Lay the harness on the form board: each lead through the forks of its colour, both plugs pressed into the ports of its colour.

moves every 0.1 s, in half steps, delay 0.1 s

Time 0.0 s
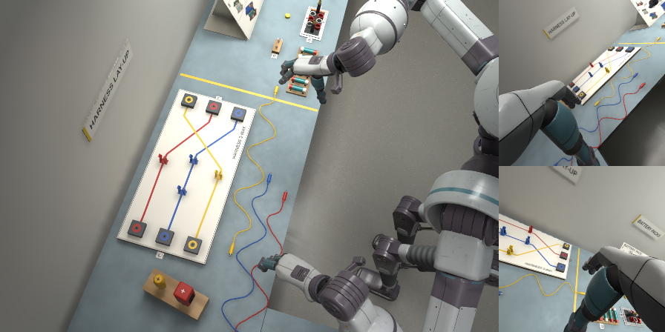C566 R553807456500600500416500554119t521486652i530630654m506630655e646773531 L538812308501600500585500447119t521514652i530370654m506370654e624827232

hold
Li499500500m500502500
Li497500500m500524498
Li494500500m500554482
Li493500499m502565454
Lm503546449
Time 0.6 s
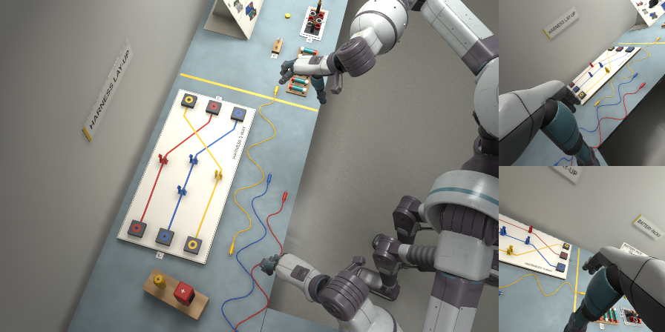C566 R553807456500600500416500554119t521486652i530630654m506630655e646773531 L538812308501600500585500447108t521514652i527370653m505400650e624827232

Lm502519465
hold
Lm500502492
Lm500500494
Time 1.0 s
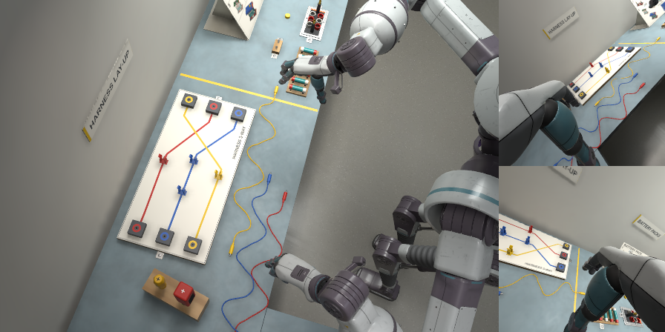C566 R553807456500600500416500554119t521486652i530630654m506630655e646773531 L538812308501600500585500447084t521514652i522374654m508445599e624827232

Ri499500500m500498500
Ri497500500m500476498
Ri494500500m501446482
Ri493500499m502435454
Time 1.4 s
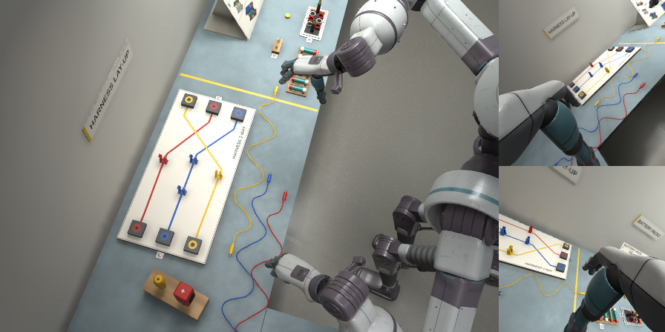C566 R553807456500600500416500554119t521486652i529630654m506622654e646773531 L538812308501600500585500447084t521514652i522374654m508445593e624827232

Rm502454449
Rm502481465
hold
Rm500498492
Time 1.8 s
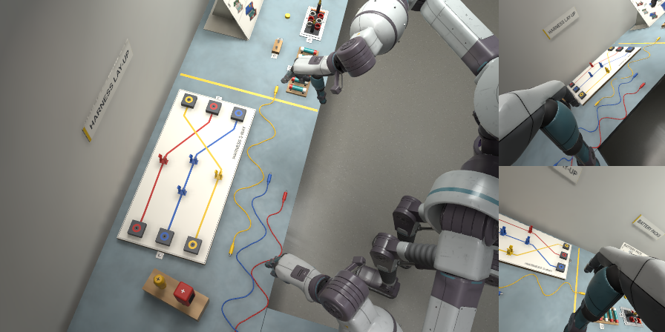C566 R553807456500600500416500554084t521486652i522626654m508556602e646773531 L538812308501600500585500447084t521514652i522374654m508445593e624827232

Rm500500494
Rm500500496 B502498502
B509493508
B518487516
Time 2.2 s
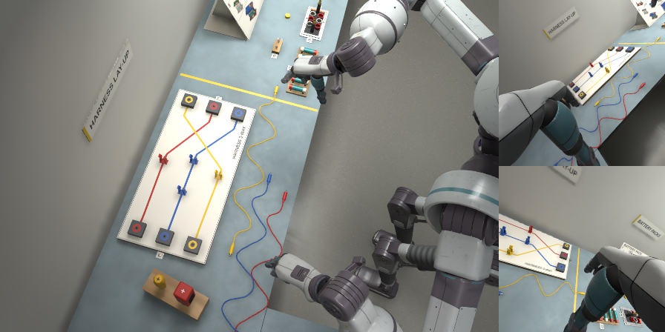C566 R553807456500600500416500554083t521486652i522626654m508555593e645773531 L538812308501600500585500447084t521514652i522374654m508445593e624827232

B527480524
B535474530
B542469536
B546467540
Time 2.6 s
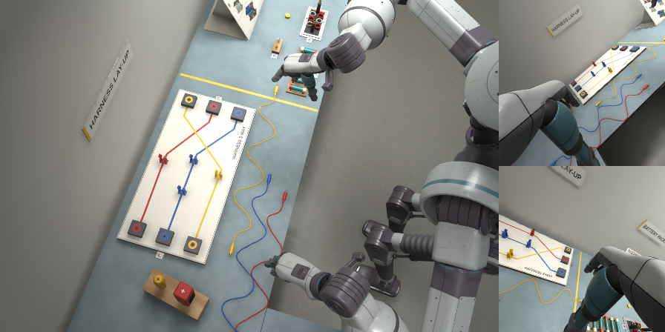C566 R543807458500600500413500548083t521486652i522626654m508554593e632773539 L538812309501600500588500452084t521514652i522374654m508445593e628827240

B548466542
B548466541
B547467540
B543469537
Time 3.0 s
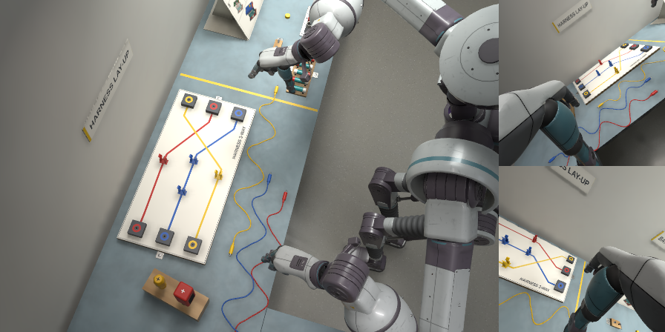C566 R525807462500600500408500538083t521486652i522626654m508554593e603773553 L537812314500600500593500463084t521514652i522374654m508445593e634827255

B537473532
B529478526
B520485518
B511492510
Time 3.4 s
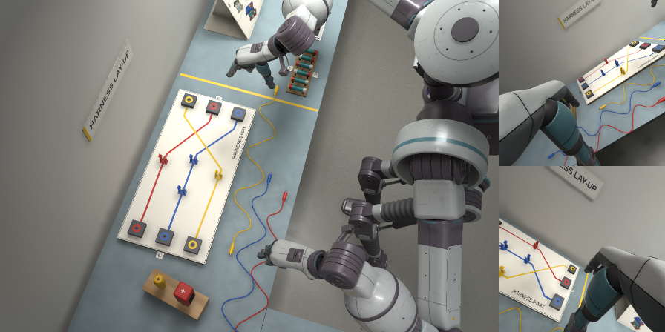C566 R508808465500600500404500529083t521486652i522626654m508554593e576773562 L535812319501600500596499472084t521514652i522374654m508445593e638827269

hold
hold
hold
hold
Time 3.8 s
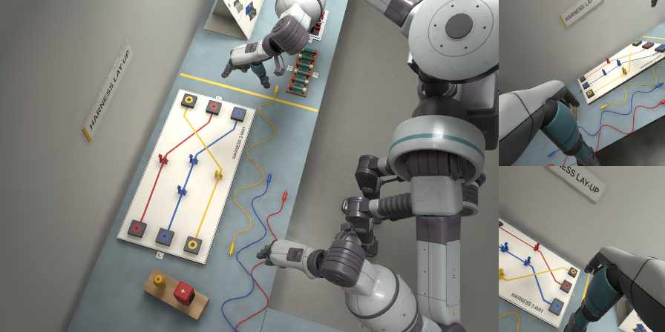C566 R507807464500600500404500528083t521486652i522626654m508554593e575773563 L535812318501600500596499473084t521514652i522374654m508445593e638827270

hold
hold
hold
hold
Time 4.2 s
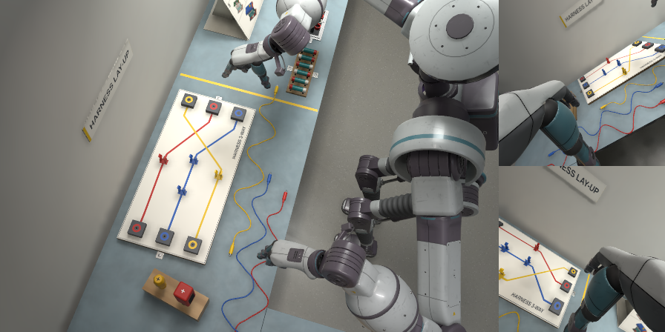C566 R507807464500600500404500528083t521486652i522626654m508554593e575773563 L535812318501600500596499473084t521514652i522374654m508445593e638827270

hold
R500490500e497518495 L500490500e495498503
R500474500e494530489 L500476500e491492505
R500456500501500502500e496526484 L500460500501500502500e489480506
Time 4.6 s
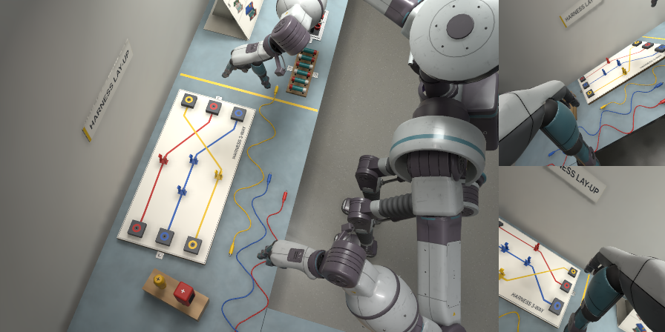C566 R507807464500600500404500528083t521486652i522626654m508554593e575774562 L535812318501600500596500473084t521514652i522374654m508445593e638827270

R500446500501500502500e496514479 L500448500e486470503
R500436500e498504479 L502438499e480462501
R502444499501500502500e502492481 L502444499e485462501
R502452499e507484483 L500454500500500500500e495464503
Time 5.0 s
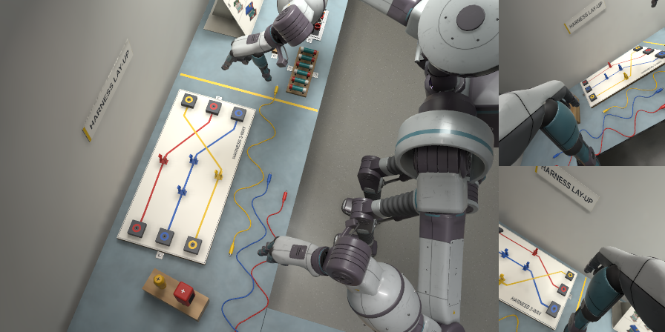C566 R507795464499600500404499528083t521486652i522626654m508554593e574778559 L535801318499600501596501473084t521514652i522374654m508445593e634821271

R500454500e510480484 L500454500e496462502
R500450500e511476483 L500452500499500503500e496460502
R502456499e514476484 L502456499e499462503
R502458499e517476485 L502458499500500500500e499462503
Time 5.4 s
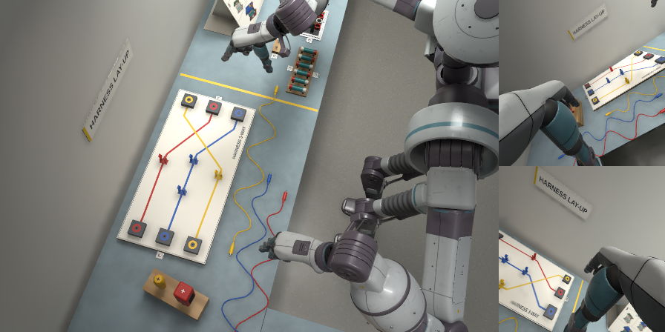C566 R507785464498600500404498527083t521486652i522626654m508554593e576774555 L535791318499600501596501473084t521514652i522374654m508445593e633813271

R500458500e519478481 L500458500e496460502
R498462501e522486477 L500460500e496460502
R498474501e526494476 L500468500499500498500e499464503
R499492498499500498500e527508475 L498482501e502474504
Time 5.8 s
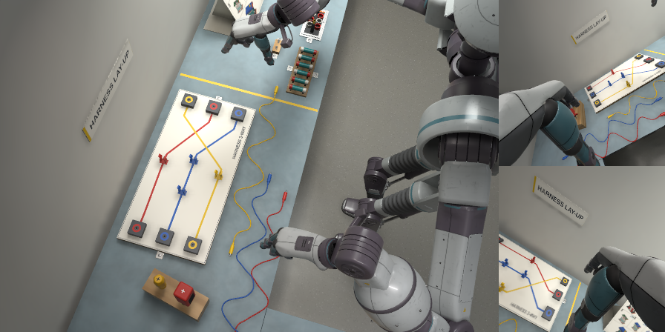C566 R507776464499600501404498528083t521486652i522626654m508554593e579769552 L535783318499600501596501473084t521514652i522374654m508445593e633806271

R498508501e516526478 L498498501499500498500e500490504
R498516501499500498500e504528487 L498508501
hold
hold
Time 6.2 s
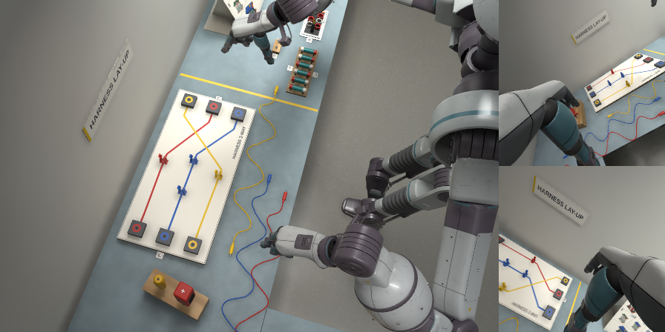C566 R507777464501600500404501528083t521486652i522625654m508554593e583773548 L535782318501600500596499473084t521514652i522374654m508445593e633803272

L502494499500500500500
Ri499499500 Li500501500
R503500496t500503501i499496500 L492502502498498501500t500497501i500504501
R505508488t500507501i500494500e498488501 L479512507497494504500t500493501i500506500
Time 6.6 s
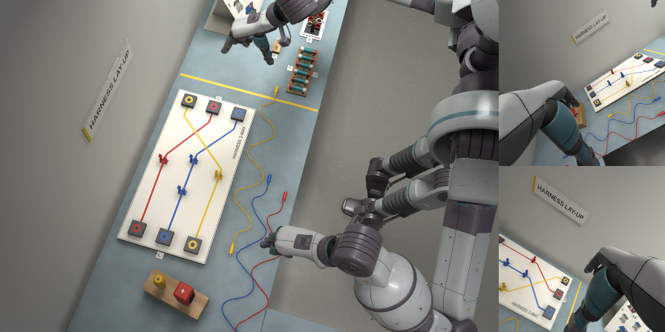C566 R507776464500600500404500527083t521486652i522624654m508554593e583773547 L535781318501600500596499473083t521514652i522376655m508445593e633803272

R510522477502500499500t500510501i500494499e497476506 L455526514497486506500t500490501i499506499
R516532465t500510501i500493499e496460509 L434540521496480509500t500490501i500507499
R522544455503500501500t500510500i500492499e492454506 L423552524493478513500t500490500i500508499
R524550447t500510500i500491500e487462497 L423560524491478514500t500490500i500509500
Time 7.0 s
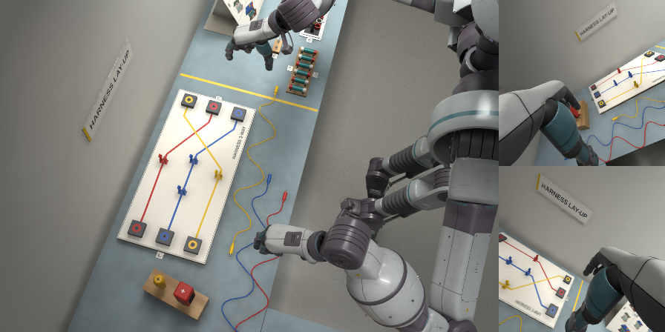C566 R509781460500600501404500528067t522497653i521614655m508554593e582769548 L527786320498600498598502481067t522503653i522386655m508445593e631801271

R528560441503498501500t500511500i500490496e484494481 L439570522490482512500t500489500i500510496
R531564434t500509499i501490490e479522464 L458576519492490511500t500491499i501510490
R534570426503498501500t500510493i502491485e476538454 L479582515491498509500t500490493i502509485
R537574423503500501500t502510486i503492485e474542446 L492588511489504506500t501490486i502508485
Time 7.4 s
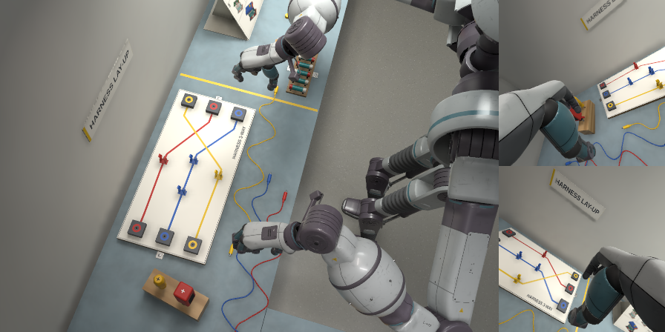C566 R514792448499600503404498527047t522510653i522600650m508554593e579766545 L514800325492599491599507493047t522490653i522400650m508445593e629800271

R539576419503500501500t502510483i502491491e471518448 L498588510489506506500t502490483i502509491
R538576422503500501500t502507487i502491497e468504447 L500588509491506505500t502493487i502509496
R537576423504498500500t500507493i501494499e471514440 L500590509490506503500t501493493i501509499
R537578423504498500500t500508498i501495500e477538433 L498590510490504503500t500492497
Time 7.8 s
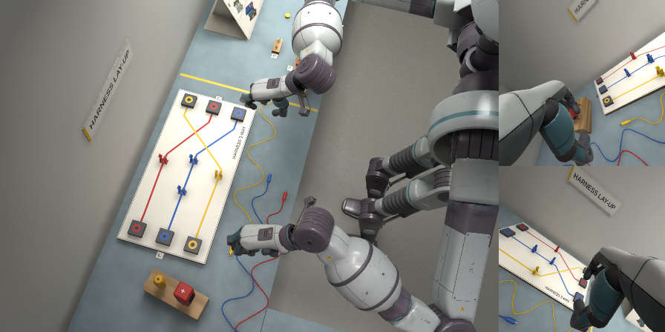C566 R523810431498600506404497527026t524524635i525587636m508554593e572772531 L513820326489598483599510489026t524476635i525414635m508445593e636807274

R536578421t500509499i500496500e481546429 L498590510490504503500t500491499
R536578421503498501500i500497500e483548428 L500590509490506503500t500493500
R537576423503498501500t500498499i500495499m500500499e486548424 L504584507493508504500t500502499i500504499
R537576423503500501500t501505497i502489496m500500497e489546422 L511574503497508504500t501496497i502511496m500500497
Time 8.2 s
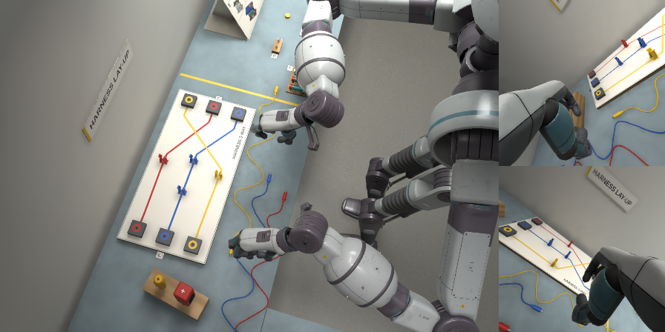C566 R529824417498600508403496526015t524533633i526582635m508554593e569779520 L512836328487597477598510485016t524467633i526418635m508445593e640810277

R537578423503500501500t500499500i500501500m500500501 L523562497505510504500t501500500i500500501m500501500
R537576420503498501500t500502501i499504501m500500501 L536542491513514507500t500498501i499496502m500500501
R537574423503498501500 L548530484519516506500t499500502i499494502
R537572427e502540425 L552520482522516507500
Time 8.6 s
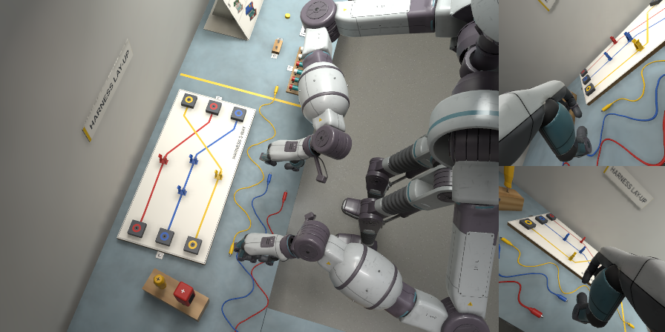C566 R537840401498599510403495525013t524533633i526580635m508554593e568789504 L516849328483596480597513479013t525466633i526420635m508446592e651813279

R529560442501500502500t500501500e509542439 L544516484519514506500
R519542459501500502500e520552456 L530512489515510503500
R510524477e523546475 L515506494
Re512524489
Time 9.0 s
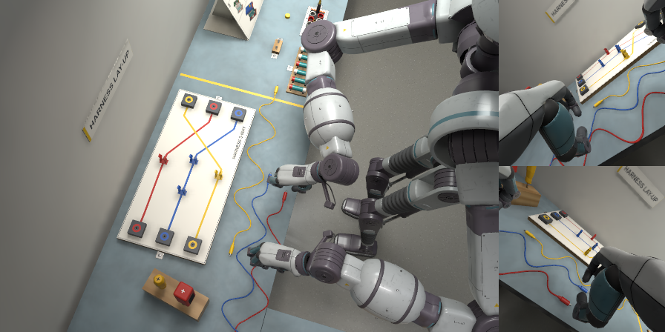C566 R543852389497599512403494525013t524535633i526581635m508554593e570799491 L525852325478597494594520472014t524466634i526418635m508445593e666807277

L500500500500502500500
hold
L500500500500500500500
R499502498
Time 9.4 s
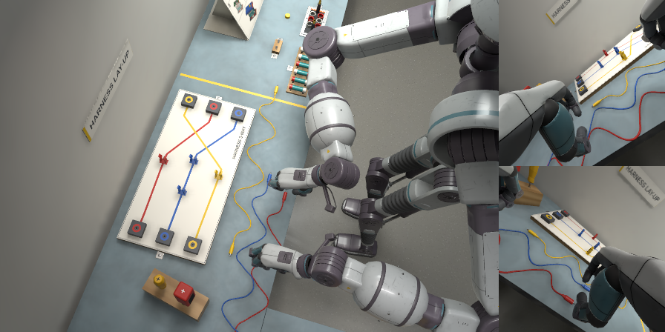C566 R543853388497599512403494525013t524535633i526581635m508554593e571802490 L526853325477597496593520470014t524466634i526418635m508445593e667806276

R497516499e517524498
R496532497e534550496
R494554497e551574494
R493566495e558580490
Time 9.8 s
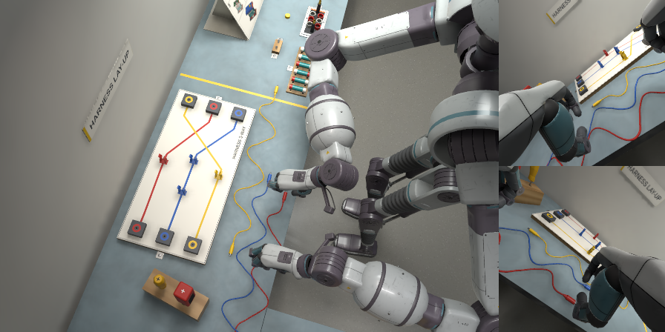C566 R543856387497599512403494525013t524535633i526581635m508554593e575807489 L526853325477597496593520471014t524466634i526418635m508445593e667806277

R493564495e554570490
R495552496
R497538499
R498530501
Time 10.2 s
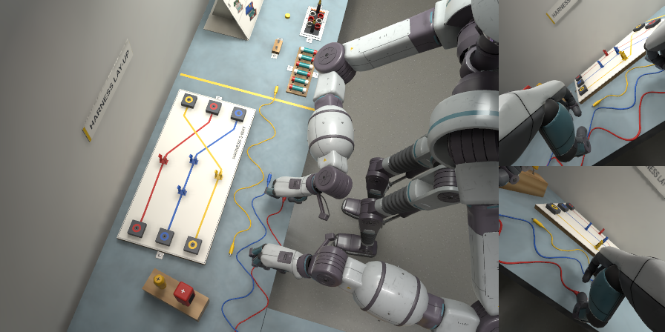C566 R541869386498599512403495525013t524535633i526581635m508554593e584820488 L526853325478597496594520471014t524466634i526418635m508445593e667806277

R500520500
R500514500 L500500500
hold
hold
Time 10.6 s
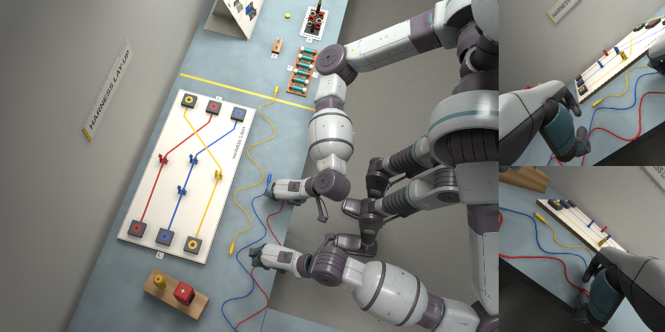C566 R541873386497599512403494524013t524535633i526581635m508554593e586821488 L526853325478597496594520471014t524466634i526418635m508445593e667806277

hold
R500504500
R500506500
R500506500
hold
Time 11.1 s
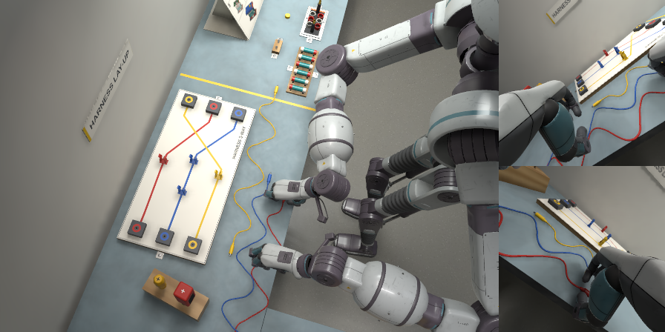C566 R541874387497599512403494524013t524535633i526581635m508554593e586822488 L526853325478597496594520471014t524466634i526418635m508445593e667806277

hold
hold
R500504500
R500506500
hold
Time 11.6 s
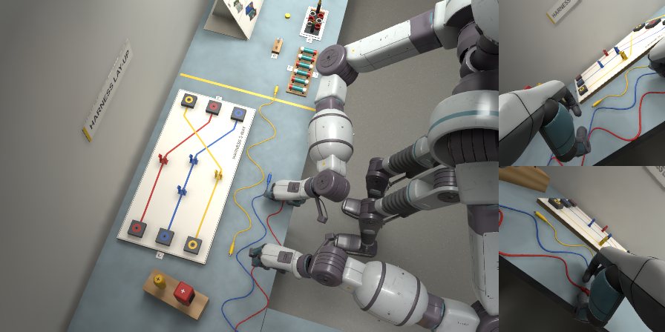C566 R541875386497599512403494524013t524535633i526581635m508554593e586822488 L526853325477597496593520471014t524466634i526418635m508445593e667806277

hold
Rt500502500i500497500
Rt500504500i500496500
Ri500496500
Ri500496501
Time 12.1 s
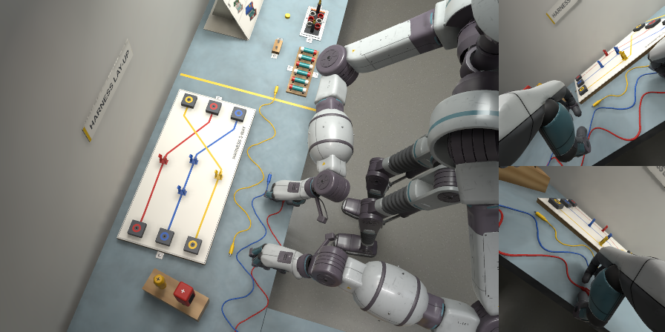C566 R541875386497599512403494524009t524537633i526579635m508554593e586822488 L526853325478597496594520471014t524466634i526418635m508445593e667806277

Rt500502501i500496501
Ri500495500
Rt500503500i501495500
Rt500504500i500495500
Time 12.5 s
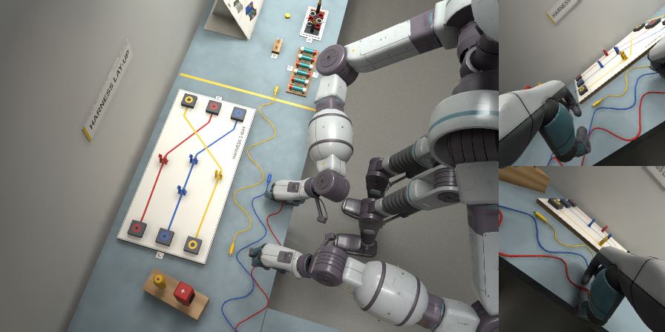C566 R541875386497599511403494524004t524540633i527574635m508554593e586822488 L526853325478597496594520471014t524466634i526418635m508445593e667806277

Ri500496500
Rt500504500i500496500
Rt500504500i500496501
Rt500504500i500496501
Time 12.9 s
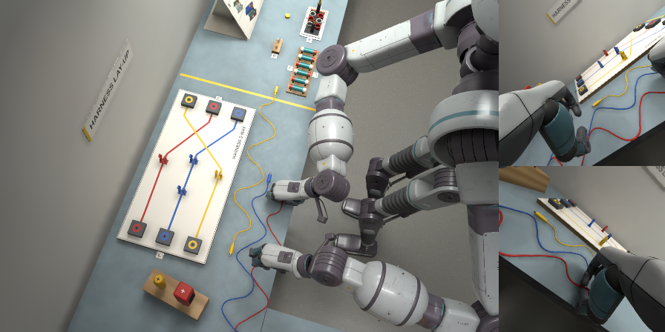C566 R541875386497599511403494524000t524544633i527570635m508554593e586822488 L526853325477597496594520471014t524466634i526418635m508445593e667806277

Rt501500500i500499501
Rt500501499i500499499
Rt501503498i501497498m500500497
Rt501505497i501496497m500499496
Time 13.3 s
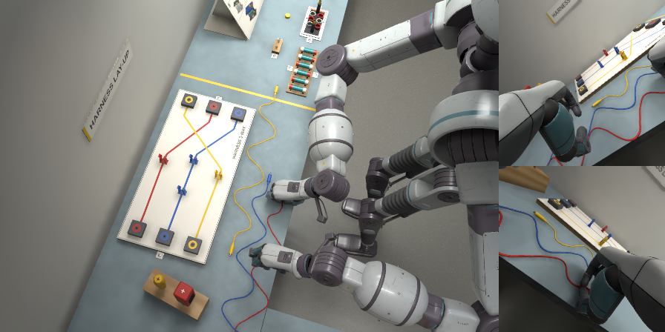C566 R541875386497599511403494525000t524545633i527569635m508554593e586822488 L526853325478597496594520471014t524466634i526418635m508445593e667806277

Ri501496498m500500496
Rm500500496
Ri500496499m500500496
Rm500500496
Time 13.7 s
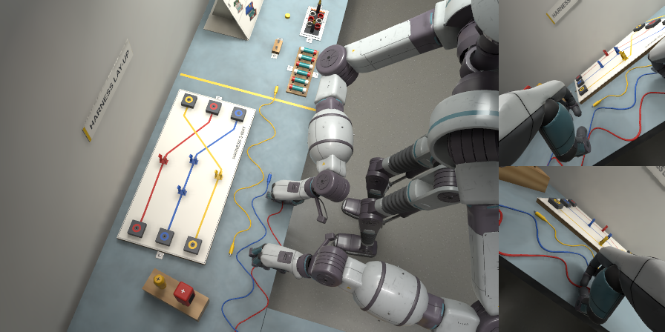C566 R541875387497599512403494524000t524546632i528568634m509554587e586822488 L526853325477597496594520471014t524466634i526418635m508445593e667806277

Rm500500496
Rt501506498i501494498m500500496
R502502499t501512495i502489495m500501497
R502500499t502517491i503484491m500501498
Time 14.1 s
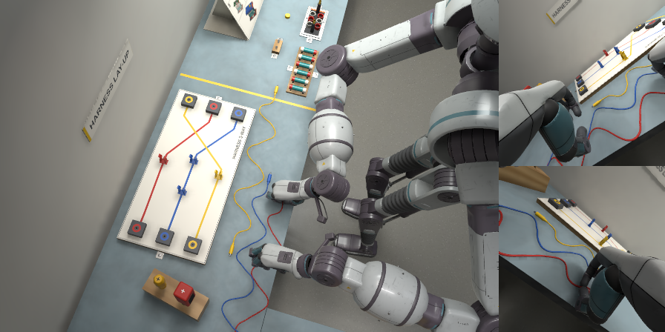C566 R541875386497599512403494524000t524547632i528568634m509554582e586822488 L526853325477597496594520471014t524466634i526418635m508445593e667806277

R502498499t503517491i504483490m500501498
R500494500t503514493i503485492
R500490500t502511495i502488494
R500486500t502508497i502492496m500500499
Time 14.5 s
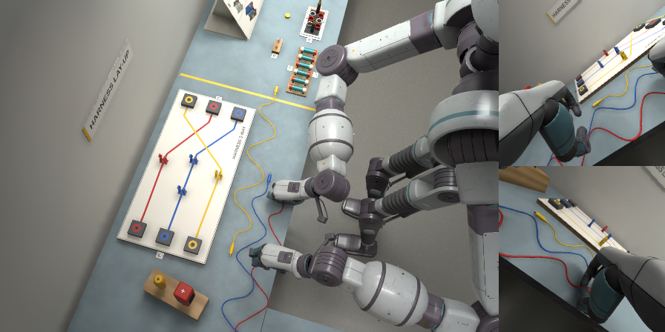C566 R541874386497599512403494524000t523548632i528567635m509556580e586822488 L526853325477597496594520471014t524466634i526418635m508445593e667806277

R500482500t501506498i501494497
R501476502t501503499i500496498m500500501e489490501
R504468512m500499504e490486512
R509464527i501496498m500499505e493488526
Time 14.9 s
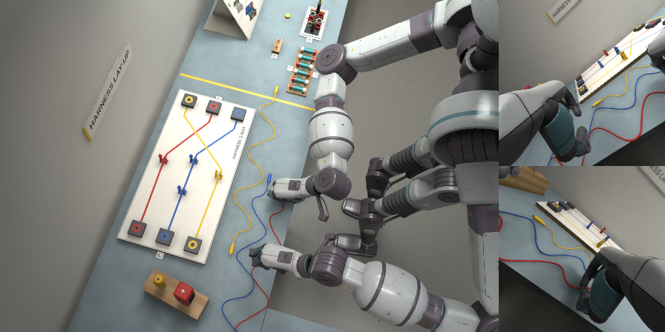C566 R542870387497599512403494524000t523547633i527567636m509555580e585821488 L526853325477597496594520471014t524466634i526418635m508445593e667806277

R519468553e504492552
R529480577502502499500m500500503e514498574
R533486595e522496590
R537490602m500500502e528494598
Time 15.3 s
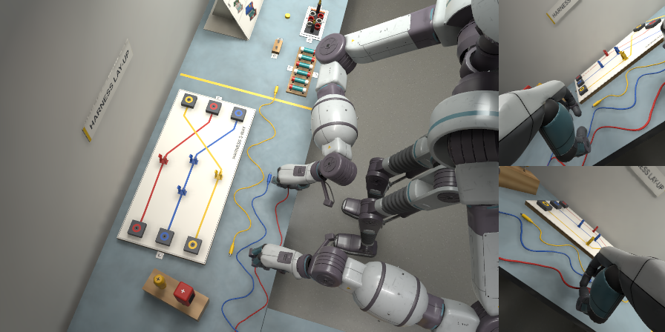C566 R545864398496599512403494525000t523547633i528567636m509554585e586819497 L526853325477597496593520471014t524466634i526418635m508445593e667806277

R538492604m500500502e534492604
R538492604e537490602
R538492604m500500502e542486602
R538492604e545482600
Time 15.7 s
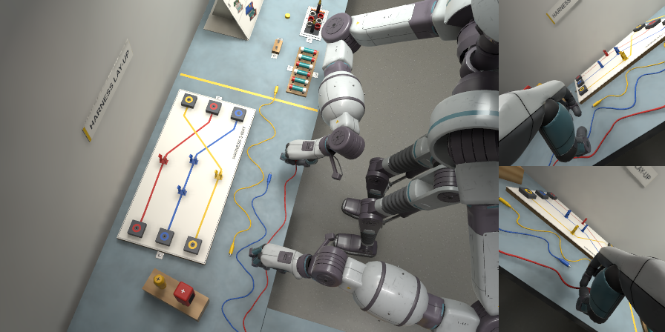C566 R553862419496599512403494525000t523547633i528567636m509554587e592818518 L526853325477597496593520471014t524466634i526418635m508445593e667806277

R535492603500502500500e550476600
R534494604e554472600
R532494605e559466600
R532496605e565462599
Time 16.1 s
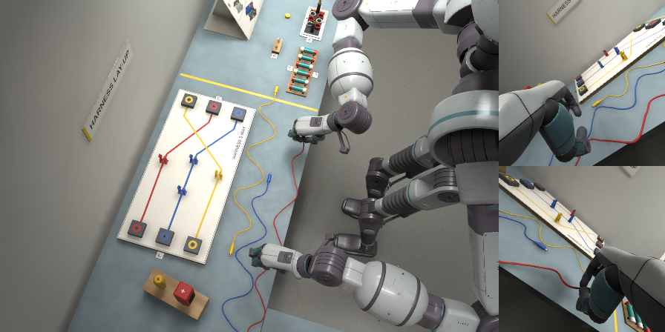C566 R560861441496599511404493526000t523547633i528567636m509554588e602813539 L526853325477597496593520471014t524466634i526418635m508445593e667806277

R530494606e570458597
R530494606e576452596
R530496606501502497500e583448590
R532496605e588442587
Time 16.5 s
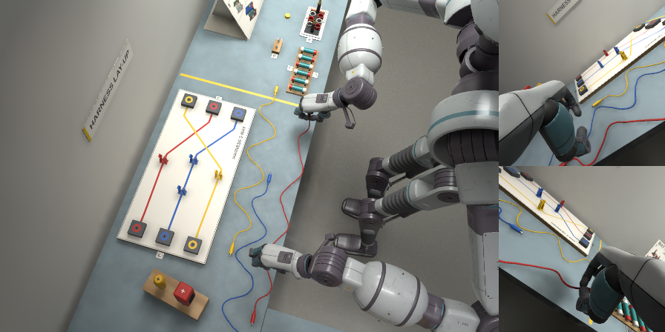C566 R566859462496599512404493526000t523547633i528567636m509554588e616804560 L526853325477597496593520471014t524466634i526418635m508445593e667806276

R532496605e595438584
R532496605m500500499e599436577
R527494601e599434570
R526496594e596436559
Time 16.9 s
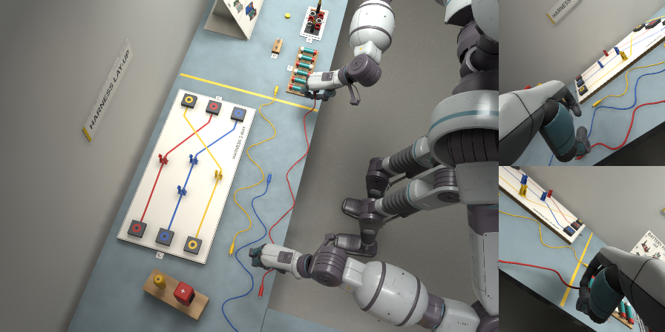C566 R573859484497599512404494526000t523547633i528567636m509554588e635792577 L526853325477597496593520471014t524466634i526418635m508445593e667806277

R520496573e576448542
R514496549e551464525
R505498522m500500501e523482510
hold
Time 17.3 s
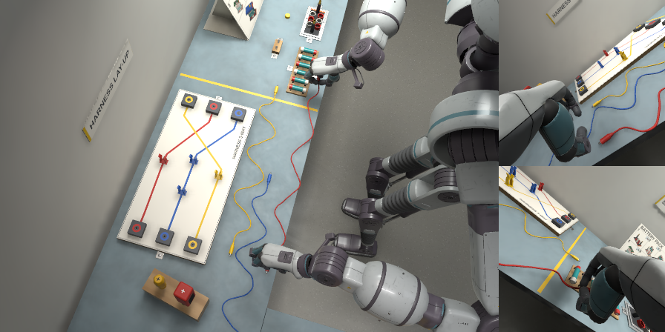C566 R576858497497599512404494526000t523547633i528567636m509554587e651781586 L526853325477597496593520471014t524466634i526418635m508445593e667806276

Rm500500499
hold
hold
L503512505498498496500
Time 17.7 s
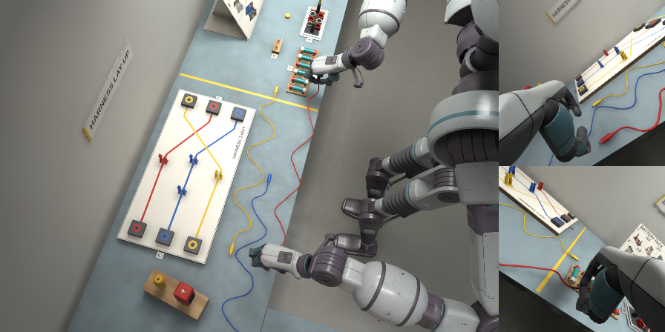C566 R576858497498599512404494527000t523547633i528567636m509554587e652781587 L526853325478597496594520471014t524466634i526418635m508445593e667806277

L505530513498496492500
R500500500 L509556522498494488500
L513572529496494484500
L513572529494494485500
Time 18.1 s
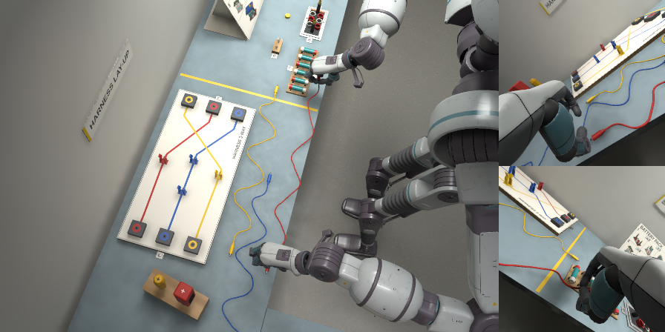C566 R576858497497599512404494527000t523547633i528567636m509554586e652781587 L527861328484599494595514474014t524466634i526418635m508445593e666810278

L509562522495494487500
L506550512
L503536505
L501524502
